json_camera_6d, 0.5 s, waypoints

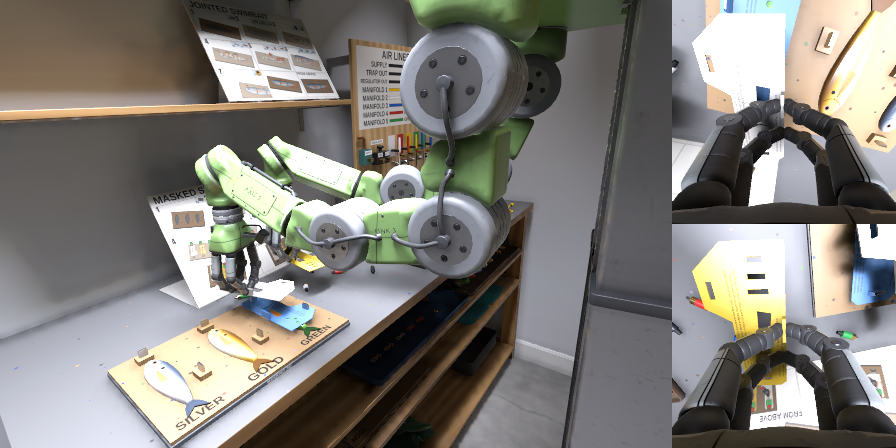R -126 79 958, 6 96 29, -77 23 -59, 0, tips 18 -6 146, 18 7 147, -18 3 145, -18 -6 146. L -206 135 792, 6 95 30, -45 30 -85, 0, tips 19 5 146, 18 -9 146, -18 -4 146, -18 6 145. Base. Camera 439, -6 -95 -29
{"right": {"position": [-0.126, 0.079, 0.958], "rotation": [0.634, 0.185, -0.751, -0.771, 0.230, -0.594], "gripper": 0.000, "thumb": [0.018, -0.006, 0.146], "index": [0.018, 0.007, 0.147], "middle": [-0.018, 0.003, 0.145], "ring": [-0.018, -0.006, 0.146]}, "left": {"position": [-0.206, 0.135, 0.792], "rotation": [0.893, 0.078, -0.443, -0.445, 0.295, -0.845], "gripper": 0.000, "thumb": [0.019, 0.005, 0.146], "index": [0.018, -0.009, 0.146], "middle": [-0.018, -0.004, 0.146], "ring": [-0.018, 0.006, 0.145]}, "base": [0.000, 0.000, 0.000]}

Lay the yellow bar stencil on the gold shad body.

{"right": {"position": [-0.125, 0.078, 0.959], "rotation": [0.634, 0.185, -0.751, -0.771, 0.226, -0.595], "gripper": 0.000, "thumb": [0.018, 0.015, 0.134], "index": [0.018, -0.025, 0.126], "middle": [-0.018, -0.025, 0.126], "ring": [-0.018, 0.022, 0.127]}, "left": {"position": [-0.205, 0.134, 0.792], "rotation": [0.893, 0.079, -0.443, -0.445, 0.293, -0.846], "gripper": 0.000, "thumb": [0.019, -0.016, 0.134], "index": [0.018, 0.022, 0.127], "middle": [-0.018, 0.025, 0.127], "ring": [-0.018, -0.022, 0.127]}, "base": [-0.009, 0.073, 0.152]}
